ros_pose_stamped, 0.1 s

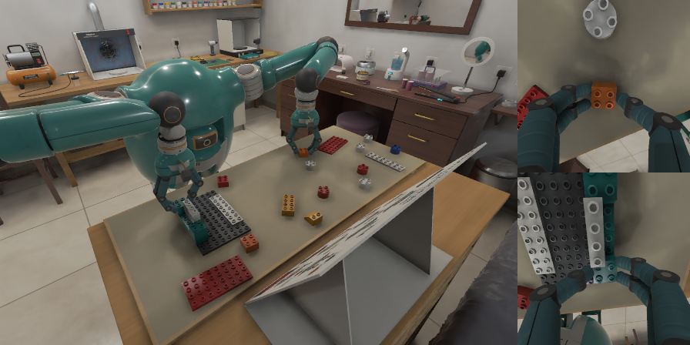R 364 -178 911, -1 -6 -100, -3 -100 6, 25, tips 0 -20 145, 12 22 146, -12 22 146. L 337 283 883, 2 2 -100, -58 -82 -2, 32, tips 0 25 146, 12 -24 147, -12 -24 147. Base. Camera 886 -332 1334, -66 50 -56, 62 79 -2
right_pose: {position: {x: 0.3638, y: -0.1785, z: 0.9107}, orientation: {x: 0.999, y: -0.017, z: -0.003, w: 0.031}}
right_gripper: {position: 0.0253}
right_thumb: {thumb_x: 0.0000, thumb_y: -0.0201, thumb_z: 0.1446}
right_index: {index_x: 0.0115, index_y: 0.0224, index_z: 0.1460}
right_middle: {middle_x: -0.0115, middle_y: 0.0222, middle_z: 0.1463}
left_pose: {position: {x: 0.3372, y: 0.2825, z: 0.8835}, orientation: {x: -0.953, y: 0.303, z: -0.006, w: 0.011}}
left_gripper: {position: 0.0318}
left_thumb: {thumb_x: 0.0000, thumb_y: 0.0249, thumb_z: 0.1456}
left_index: {index_x: 0.0115, index_y: -0.0239, index_z: 0.1469}
left_middle: {middle_x: -0.0115, middle_y: -0.0241, middle_z: 0.1468}
base: {forward: 0.0000, left: 0.0000, turn_left: 0.000}

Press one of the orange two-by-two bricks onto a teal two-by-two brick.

right_pose: {position: {x: 0.3634, y: -0.1788, z: 0.9015}, orientation: {x: 0.999, y: -0.017, z: -0.002, w: 0.031}}
right_gripper: {position: 0.0107}
right_thumb: {thumb_x: 0.0000, thumb_y: 0.0063, thumb_z: 0.1321}
right_index: {index_x: 0.0115, index_y: 0.0012, index_z: 0.1382}
right_middle: {middle_x: -0.0115, middle_y: -0.0005, middle_z: 0.1383}
left_pose: {position: {x: 0.3377, y: 0.2830, z: 0.8825}, orientation: {x: -0.953, y: 0.303, z: -0.007, w: 0.012}}
left_gripper: {position: 0.0139}
left_thumb: {thumb_x: 0.0000, thumb_y: 0.0215, thumb_z: 0.1456}
left_index: {index_x: 0.0115, index_y: -0.0180, index_z: 0.1469}
left_middle: {middle_x: -0.0115, middle_y: -0.0188, middle_z: 0.1468}
base: {forward: -0.0001, left: 0.0002, turn_left: 0.000}
